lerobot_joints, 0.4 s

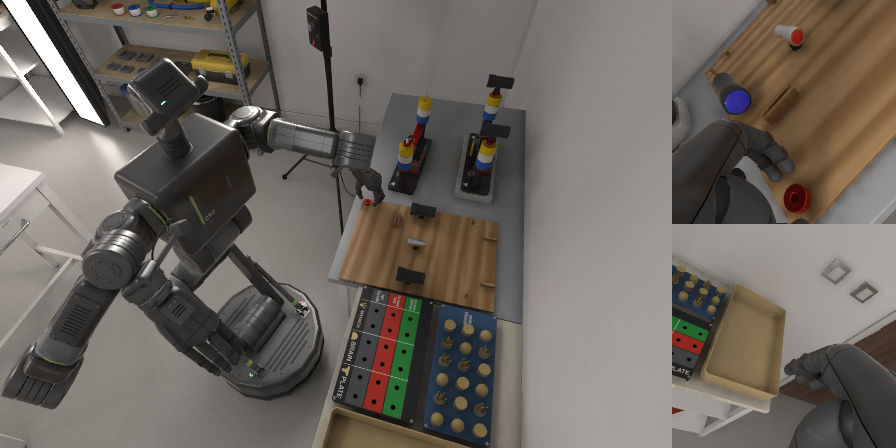R joints 98 64 -48 115 -95 109 -134, 382 -307 449, 0 0 -100, 100 0 0, 96, tips 15 -12 123, 21 106 124, 4 106 125, -13 107 122, -28 104 102. L joints 96 6 132 124 -42 -81 -144, 288 437 33, 0 0 -100, -100 -3 0, 42, tips 15 -18 124, 23 -75 126, 6 -75 125, -10 -40 66, -22 -39 60. Torso joints 380. Base. Camera 743 -406 1126, -36 50 -79, 84 53 -5
{"right_j1.pos": 98.3, "right_j2.pos": 64.1, "right_j3.pos": -47.8, "right_j4.pos": 115.0, "right_j5.pos": -95.0, "right_j6.pos": 109.3, "right_j7.pos": -134.5, "right_grip.pos": 100, "right_thumb_x.pos": 15.0, "right_thumb_y.pos": -12.0, "right_thumb_z.pos": 123.1, "right_index_x.pos": 21.1, "right_index_y.pos": 105.6, "right_index_z.pos": 124.2, "right_middle_x.pos": 4.0, "right_middle_y.pos": 106.3, "right_middle_z.pos": 125.3, "right_ring_x.pos": -12.5, "right_ring_y.pos": 106.7, "right_ring_z.pos": 121.6, "right_little_x.pos": -28.1, "right_little_y.pos": 104.4, "right_little_z.pos": 102.2, "left_j1.pos": 95.7, "left_j2.pos": 5.6, "left_j3.pos": 131.7, "left_j4.pos": 123.8, "left_j5.pos": -42.1, "left_j6.pos": -80.7, "left_j7.pos": -143.9, "left_grip.pos": 43, "left_thumb_x.pos": 15.0, "left_thumb_y.pos": -18.5, "left_thumb_z.pos": 124.5, "left_index_x.pos": 23.3, "left_index_y.pos": -75.2, "left_index_z.pos": 125.6, "left_middle_x.pos": 6.0, "left_middle_y.pos": -75.2, "left_middle_z.pos": 125.3, "left_ring_x.pos": -10.2, "left_ring_y.pos": -40.2, "left_ring_z.pos": 65.8, "left_little_x.pos": -21.7, "left_little_y.pos": -39.3, "left_little_z.pos": 59.9, "t1.pos": 379.6, "forward.pos": 0.0, "left.pos": 0.0, "turn_left.pos": 0.0}

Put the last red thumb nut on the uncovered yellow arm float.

{"right_j1.pos": 98.4, "right_j2.pos": 64.0, "right_j3.pos": -47.9, "right_j4.pos": 115.0, "right_j5.pos": -95.1, "right_j6.pos": 109.4, "right_j7.pos": -134.5, "right_grip.pos": 100, "right_thumb_x.pos": 14.9, "right_thumb_y.pos": -12.0, "right_thumb_z.pos": 123.1, "right_index_x.pos": 21.1, "right_index_y.pos": 105.6, "right_index_z.pos": 124.3, "right_middle_x.pos": 3.9, "right_middle_y.pos": 106.3, "right_middle_z.pos": 125.3, "right_ring_x.pos": -12.6, "right_ring_y.pos": 106.7, "right_ring_z.pos": 121.6, "right_little_x.pos": -28.2, "right_little_y.pos": 104.3, "right_little_z.pos": 102.2, "left_j1.pos": 94.0, "left_j2.pos": 6.1, "left_j3.pos": 133.3, "left_j4.pos": 122.4, "left_j5.pos": -40.2, "left_j6.pos": -80.4, "left_j7.pos": -144.7, "left_grip.pos": 43, "left_thumb_x.pos": 15.1, "left_thumb_y.pos": -18.2, "left_thumb_z.pos": 124.5, "left_index_x.pos": 24.2, "left_index_y.pos": -75.6, "left_index_z.pos": 125.3, "left_middle_x.pos": 6.0, "left_middle_y.pos": -75.2, "left_middle_z.pos": 125.3, "left_ring_x.pos": -9.8, "left_ring_y.pos": -40.1, "left_ring_z.pos": 65.3, "left_little_x.pos": -21.5, "left_little_y.pos": -39.3, "left_little_z.pos": 59.9, "t1.pos": 379.5, "forward.pos": 0.0, "left.pos": 0.0, "turn_left.pos": 0.0}
